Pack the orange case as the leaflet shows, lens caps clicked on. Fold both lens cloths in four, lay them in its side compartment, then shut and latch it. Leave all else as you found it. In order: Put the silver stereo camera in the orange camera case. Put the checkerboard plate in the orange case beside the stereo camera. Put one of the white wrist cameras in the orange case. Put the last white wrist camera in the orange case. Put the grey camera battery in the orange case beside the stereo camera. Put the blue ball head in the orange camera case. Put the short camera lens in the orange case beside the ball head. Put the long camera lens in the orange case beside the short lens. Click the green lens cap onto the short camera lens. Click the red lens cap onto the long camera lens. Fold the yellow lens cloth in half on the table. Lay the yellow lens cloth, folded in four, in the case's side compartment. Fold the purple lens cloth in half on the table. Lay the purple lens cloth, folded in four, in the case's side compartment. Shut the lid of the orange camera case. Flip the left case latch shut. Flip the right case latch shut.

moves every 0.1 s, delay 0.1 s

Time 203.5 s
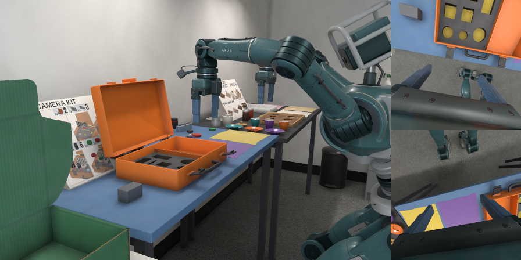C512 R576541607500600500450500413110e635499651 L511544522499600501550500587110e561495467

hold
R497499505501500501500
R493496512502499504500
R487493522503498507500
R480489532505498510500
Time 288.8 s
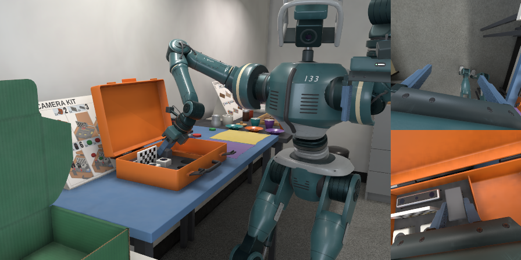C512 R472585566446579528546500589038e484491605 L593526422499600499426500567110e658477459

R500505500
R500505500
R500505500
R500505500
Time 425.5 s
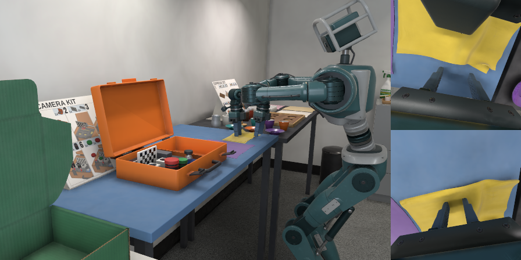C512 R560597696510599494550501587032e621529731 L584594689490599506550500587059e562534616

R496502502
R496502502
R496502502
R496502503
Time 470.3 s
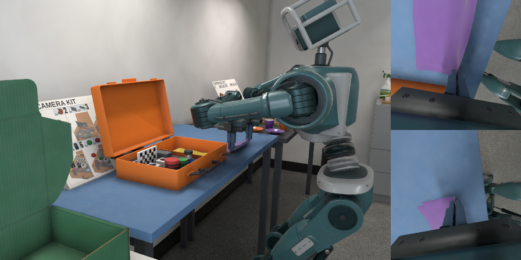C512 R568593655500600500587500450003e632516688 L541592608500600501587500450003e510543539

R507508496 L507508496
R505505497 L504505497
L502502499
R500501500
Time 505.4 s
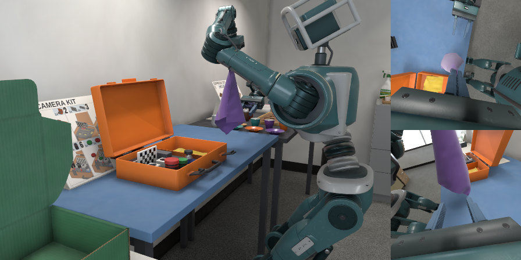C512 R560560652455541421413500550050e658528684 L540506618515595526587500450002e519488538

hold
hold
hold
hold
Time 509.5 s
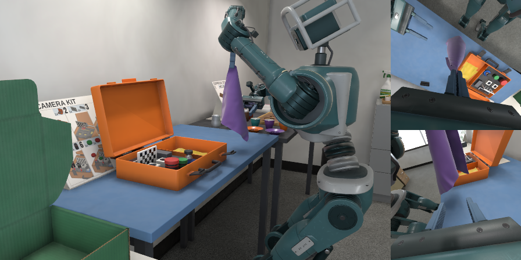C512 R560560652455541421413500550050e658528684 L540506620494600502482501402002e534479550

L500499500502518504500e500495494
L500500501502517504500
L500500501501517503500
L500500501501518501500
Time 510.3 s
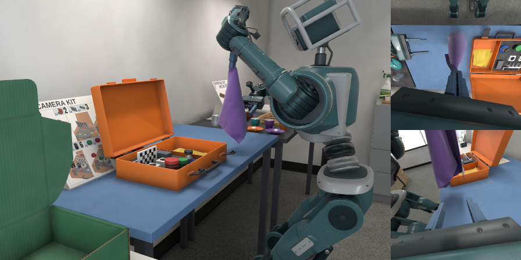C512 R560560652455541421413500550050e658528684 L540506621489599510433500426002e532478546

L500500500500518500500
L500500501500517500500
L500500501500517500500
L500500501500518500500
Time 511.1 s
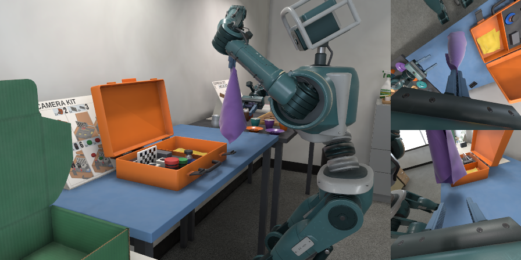C512 R560560652455541421413500550050e658528684 L540506621495599515405500469002e528481545

hold
hold
hold
hold
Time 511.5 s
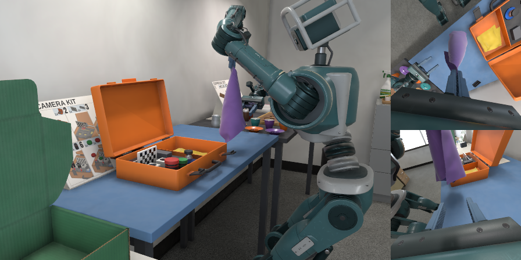C512 R560560652455541421413500550050e658528684 L540506621496599515403500474002e528481545

hold
hold
hold
hold
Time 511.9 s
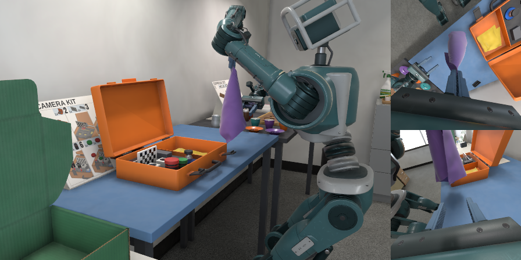C512 R560560652455541421413500550050e658528684 L540506621496599515403500474002e528481545

hold
hold
hold
hold
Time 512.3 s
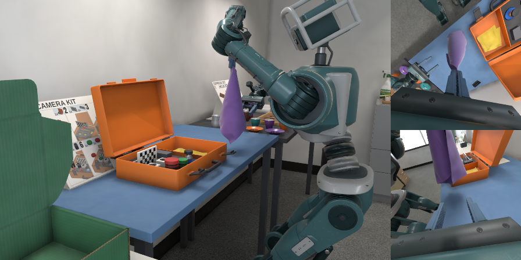C512 R560560652455541421413500550050e658528684 L540506621496599515403500474002e528481545

hold
hold
hold
hold
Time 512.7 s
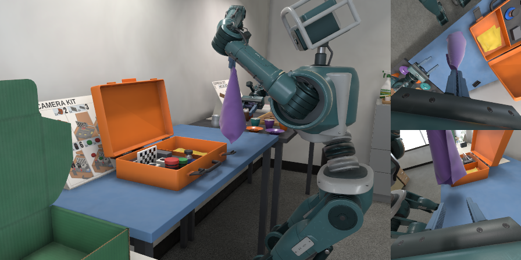C512 R560560652455541421413500550050e658528684 L540506621496599515403500474002e528481545

hold
hold
hold
hold
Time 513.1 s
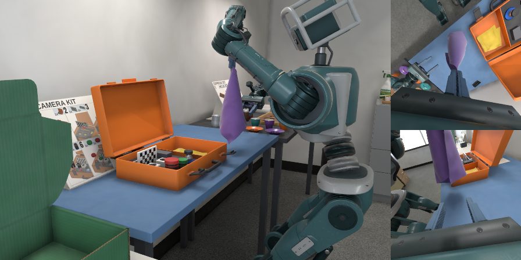C512 R560560652455541421413500550050e658528684 L540506621496599515403500474002e528481545

hold
hold
hold
hold
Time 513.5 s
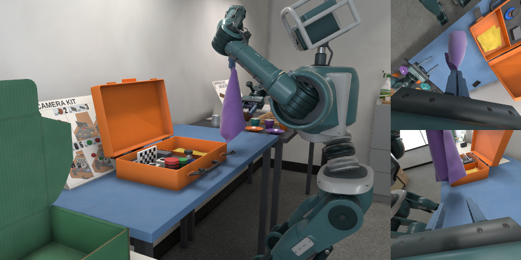C512 R560560652455541421413500550050e658528684 L540506621496599515403500474002e528481545

hold
hold
hold
hold
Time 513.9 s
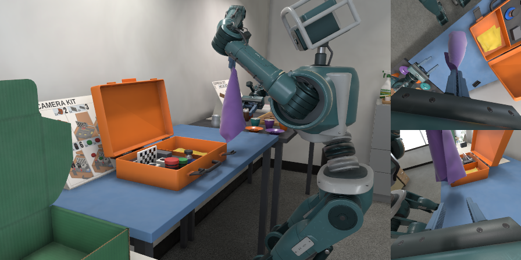C512 R560560652455541421413500550050e658528684 L540506621496599515403500474002e528481545

hold
hold
hold
hold
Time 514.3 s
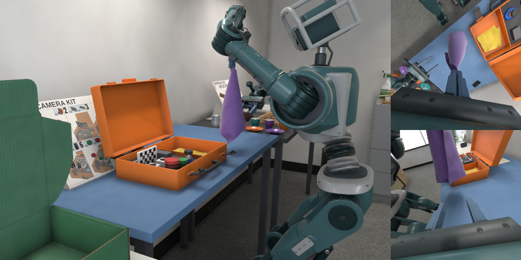C512 R560560652455541421413500550050e658528684 L540506621496599515403500474002e528481545

hold
hold
hold
hold
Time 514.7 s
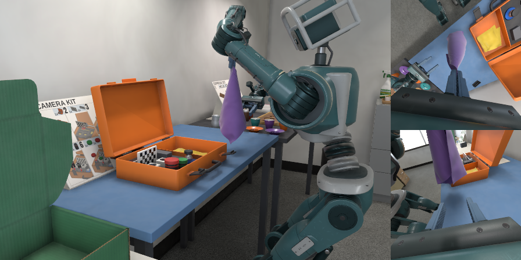C512 R560560652455541421413500550050e658528684 L540506621496599515403500474002e528481545

hold
R498498497500501500495
R495495493499502501500
R492492489499504501495
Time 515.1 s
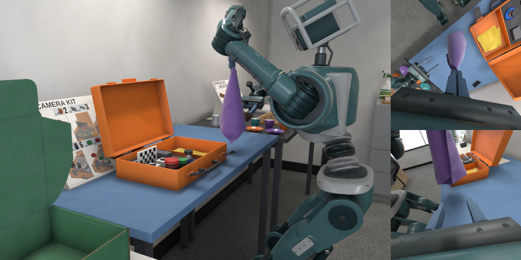C512 R559560651454541421414500550048e658528684 L540506621496599515403500474002e528481545

R490491485499505501495
R489492483499505501500
R488493483498506501500
R488495483498506501500
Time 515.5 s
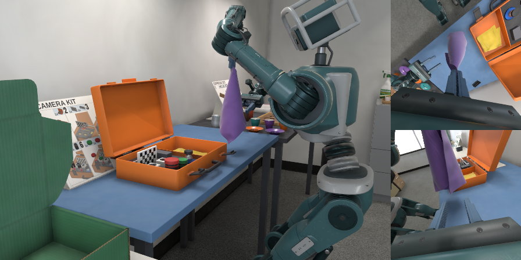C512 R555556645448539424417500556040e658528684 L540506621496599515403500474002e528481545

R488498483499505501500
R488501483499503501500
R488504484
R489506487e488500504 Le500500501
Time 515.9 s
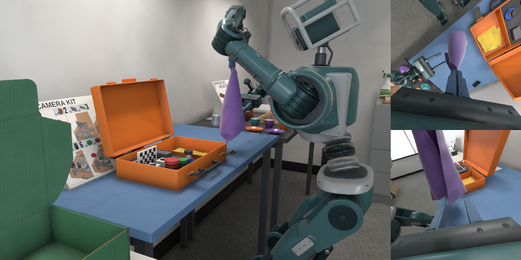C512 R550555637442536427421500562040e656528684 L540506621496599515403500474002e528481545

R491507489
R493505492
R495504495
R498502498
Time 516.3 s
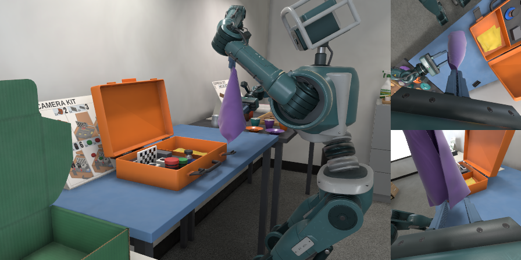C512 R546558632442536427421500562040e651529686 L540506621496599515403500474002e528481545

hold
hold
R500500500
hold
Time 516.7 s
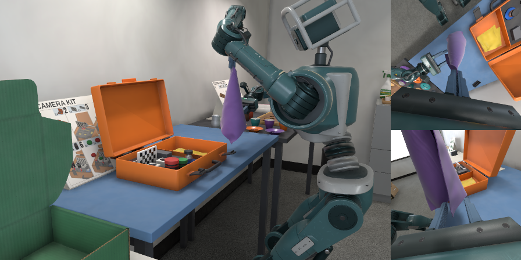C512 R545558632442536427421500562040e650529686 L540506621496599515403500474002e528481545

hold
hold
hold
hold
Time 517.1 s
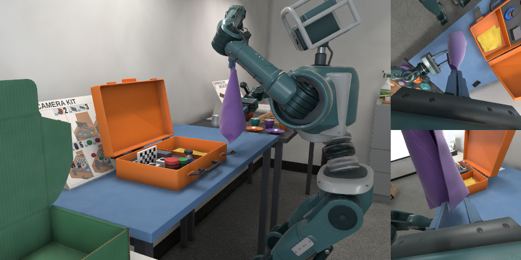C512 R545558632442536427421500562040e650529686 L540506621496599515403500474002e528481545

hold
hold
hold
hold
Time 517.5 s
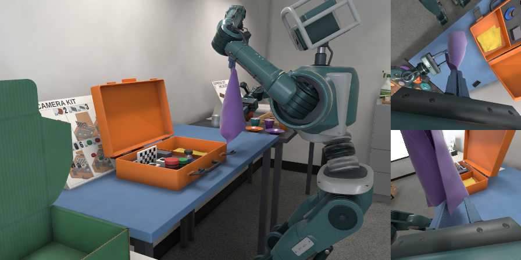C512 R545558632442536427421500562040e650529686 L540506621496599515403500474002e528481545

hold
hold
hold
hold
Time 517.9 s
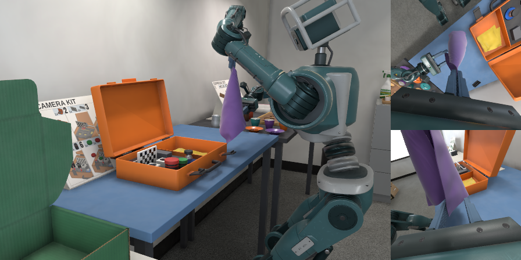C512 R545558632442536427421500562040e650529686 L540506621496599515403500474002e528481545

hold
hold
hold
hold
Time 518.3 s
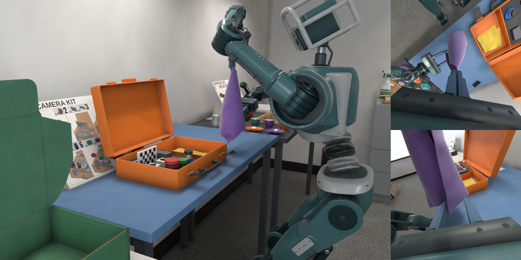C512 R545558632442536427421500562040e650529686 L540506621496599515403500474002e528481545

hold
hold
hold
hold
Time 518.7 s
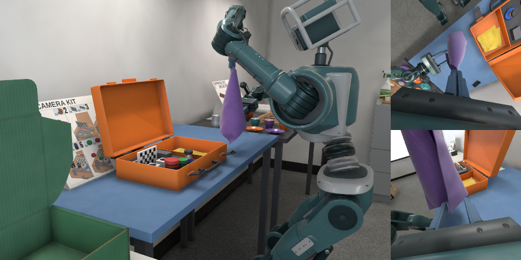C512 R545558632442536427421500562040e650529686 L540506621496599515403500474002e528481545

hold
hold
R500500500500501500495
hold
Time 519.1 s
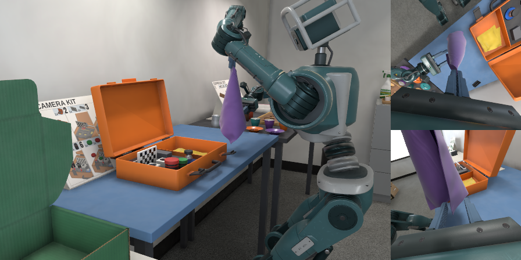C512 R545558632442536427422500562040e650529686 L540506621496599515403500474002e528481545

hold
R500500500500500500495
hold
R500500500500500500495
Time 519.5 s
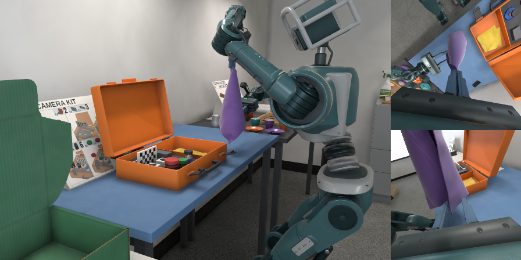C512 R545558632442536427422500563030e651529686 L540506621496599515403500474002e528481545

hold
R500500500500500500495
hold
R500500500500500500495
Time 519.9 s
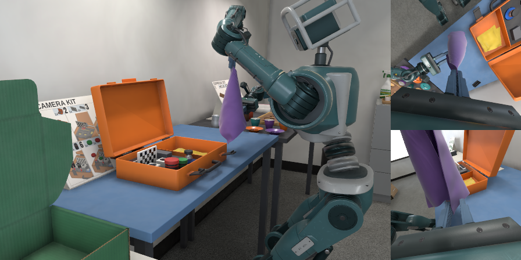C512 R545558632442536427422500563020e651529686 L540506621496599515403500474002e528481545

hold
R500500500500500500495
hold
R500500500500500500497
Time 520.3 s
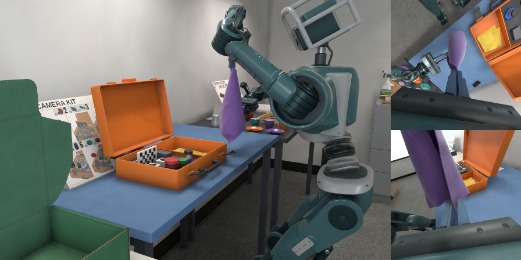C512 R545558632442536427422500563010e651529686 L540506621496599515403500474002e528481545

hold
R500500500500500500497
hold
hold
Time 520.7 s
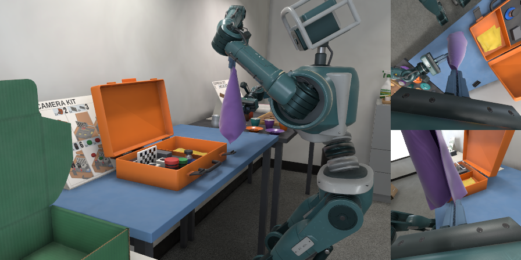C512 R545558632442536427422500563002e651529686 L540506621496599515403500474002e528481545

hold
hold
R500500500500500500505
hold
R501499501501499500500 L500499499
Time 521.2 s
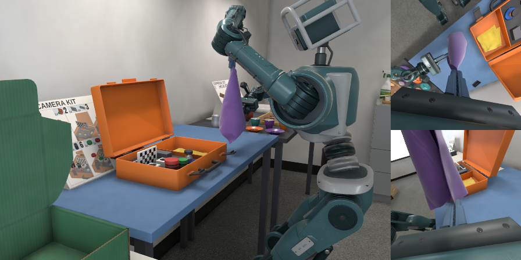C512 R545558632442536427422500563002e651529686 L540506621496599515403500474002e528481545

R503497504503499498500 L500498498501501500500
R506494509504499496500 L500497497503503500500
R510490514507499495500 L500497496505504501500
R513487518510498493500 L500498496507504501500
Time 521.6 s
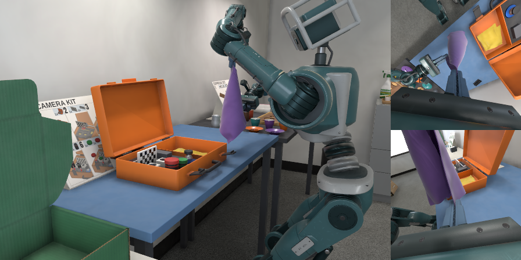C512 R547556635444542428421500561002e652528686 L540505620496598518403500477002e527481544

R515485519511498491500 L501501496508505501500
R515484520511498491500 L501505497508505501500
R515483521511498491500 L502510498507505501500e488506485
R515484520511498491500 L503514500507505501500e488507486
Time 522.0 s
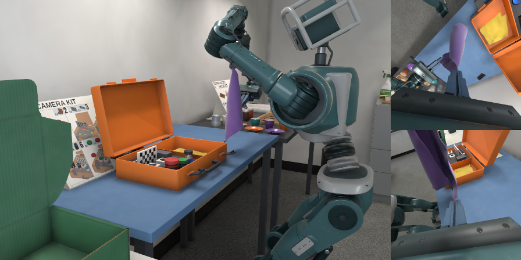C512 R554550644453560436419499559002e654526685 L541506619495595530401500484002e522483537

R515484519512498491500 L504516501507504500500
R515484519513497491500 L503518501506504500500
R514485519513497490500 L503518502505503500500
R514486518513498490500 L504517503504503500500
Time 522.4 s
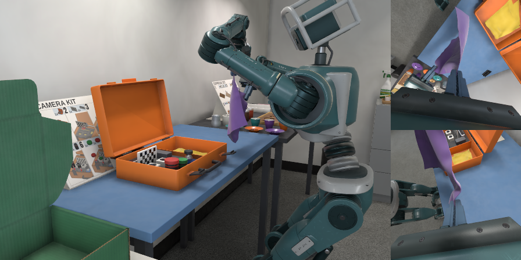C512 R561543653464577448417499556002e653523686 L542514619497592540400501490002e516487532

R514487517513498491500 L504517503504503500500
R514488516513498491500 L504517504504502500500
R512490515513497491500 L504517504504502501500
R512491514513497491500 L504517504504503501500e496507497
